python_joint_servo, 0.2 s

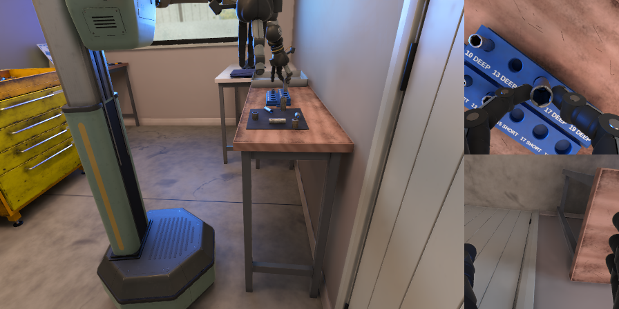R joints 137 56 -133 124 -75 20 61, 435 -313 1063, 0 0 -100, 0 100 0, 126, tips 0 -75 145, 23 74 147, 0 74 147, -23 74 147. L joints 97 40 -120 79 -56 -8 -119, 681 351 902, 32 14 -94, 38 -93 0, 14, tips 0 17 144, 23 -85 143, 0 -15 146, -23 -86 142. Torso joints 770. Base. Camera 354 -914 1128, 3 90 -44, 100 -5 -5
right.servo_j([2.399, 0.979, -2.317, 2.164, -1.314, 0.341, 1.063])
right.gripper.move(0.126)
right.move_thumb(0.000, -0.075, 0.145)
right.move_index(0.023, 0.074, 0.147)
right.move_middle(0.000, 0.074, 0.147)
right.move_ring(-0.023, 0.074, 0.147)
left.servo_j([1.692, 0.705, -2.087, 1.374, -0.986, -0.145, -2.069])
left.gripper.move(0.014)
left.move_thumb(0.000, 0.017, 0.144)
left.move_index(0.023, -0.085, 0.143)
left.move_middle(0.000, -0.015, 0.146)
left.move_ring(-0.023, -0.086, 0.142)
torso.move(0.770)
base.move(0.000, 0.000, 0.000)

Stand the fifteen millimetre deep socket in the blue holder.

right.servo_j([2.399, 0.979, -2.318, 2.163, -1.314, 0.341, 1.062])
left.servo_j([1.686, 0.677, -2.094, 1.353, -1.003, -0.149, -2.065])
left.gripper.move(0.000)
left.move_thumb(0.000, -0.006, 0.133)
left.move_middle(0.000, 0.017, 0.128)
